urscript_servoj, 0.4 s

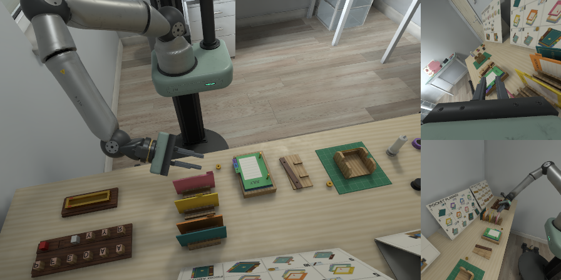R joints -123 -58 -135 111 -133 -48 -108, 530 26 151, 23 92 -32, 78 -37 -50, 20. Torso joints 532. Base. Camera 911 45 717, -62 4 -78, 15 99 -8
servoj([-2.1399, -1.0045, -2.3600, 1.9451, -2.3228, -0.8451, -1.8830])
rq_move(209)
set_torso([0.532])
set_base([0.000, 0.000, 0.0000])

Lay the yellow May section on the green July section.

servoj([-2.2675, -1.0068, -2.4457, 1.6020, -2.6703, -1.0688, -1.9316])
set_base([0.000, 0.000, -0.0002])
